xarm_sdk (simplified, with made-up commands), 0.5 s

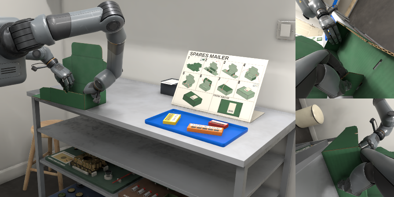R 522 -73 832, 60 26 -75, -21 96 16, 6, tips 17 34 124, 24 56 124, 6 57 124, -14 58 121. L 527 152 853, 39 0 -92, -6 100 -2, 0, tips 17 -35 123, 24 -49 123, 6 -47 124, -13 -46 120. Base. Camera -570 -1277 1307, 75 60 -28, 63 -78 2
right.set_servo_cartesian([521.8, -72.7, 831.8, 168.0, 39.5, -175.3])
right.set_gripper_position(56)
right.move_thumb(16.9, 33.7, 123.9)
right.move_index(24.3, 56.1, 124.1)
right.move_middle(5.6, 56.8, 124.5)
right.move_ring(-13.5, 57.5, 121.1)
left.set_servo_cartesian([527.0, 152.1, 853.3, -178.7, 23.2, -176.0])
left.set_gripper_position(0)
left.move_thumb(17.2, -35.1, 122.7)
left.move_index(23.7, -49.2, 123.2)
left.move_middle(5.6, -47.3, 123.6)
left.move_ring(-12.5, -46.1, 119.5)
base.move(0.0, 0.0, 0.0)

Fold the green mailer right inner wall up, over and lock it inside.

right.set_servo_cartesian([523.6, -72.2, 828.8, 168.2, 40.5, -175.3])
right.set_gripper_position(0)
right.move_thumb(15.9, 41.8, 121.9)
right.move_index(24.3, 54.1, 124.0)
right.move_middle(5.6, 55.5, 124.1)
right.move_ring(-13.5, 55.5, 120.3)
left.set_servo_cartesian([529.8, 151.3, 854.7, -178.7, 20.5, -176.3])
left.move_thumb(19.2, -63.2, 109.8)
left.move_index(21.6, -30.8, 112.5)
left.move_middle(5.6, -37.8, 117.8)
left.move_ring(-12.5, -45.4, 119.3)
base.move(-0.1, 0.0, 0.0)
